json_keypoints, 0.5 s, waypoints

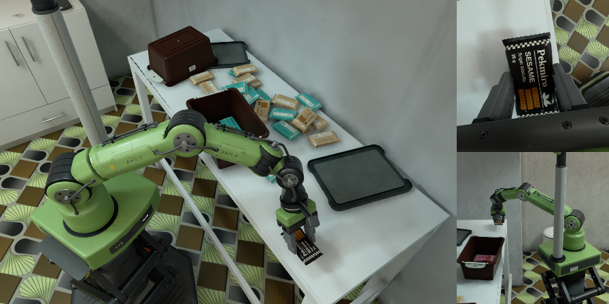R 558 247 879, 37 -17 -91, -43 -90 -1, 51. Camera 633 -222 1719, -37 56 -74, 84 54 -1
{"arm": {"points": [513.8, 267.3, 988.4, 573.4, 278.8, 879.0, 542.5, 214.7, 878.5]}}

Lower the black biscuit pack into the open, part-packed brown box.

{"arm": {"points": [464.4, 288.2, 1028.8, 522.2, 301.8, 918.8, 495.6, 237.5, 918.9]}}
